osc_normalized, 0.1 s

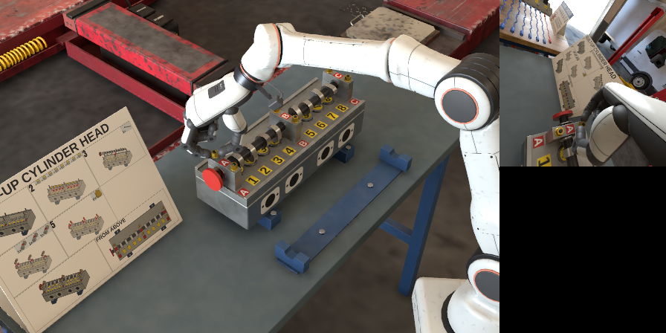R 632 -277 186, 0 0 -100, 98 20 0, 5, tips 26 46 155, 26 81 157, 9 63 99, -14 59 88, -31 58 79. Base. Camera 478 805 1178, 5 -73 -68, -100 -7 0

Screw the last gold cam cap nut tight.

[0.000, 0.000, 0.000, 0.000, 0.000, 0.000, 0.88, -0.028, 0.007, 0.000, 0.024, -0.007, 0.000, 0.000, 0.000, 0.000, 0.000, 0.000, 0.000, 0.000, 0.000, 0.000, 0.000, 0.000, 0.000]
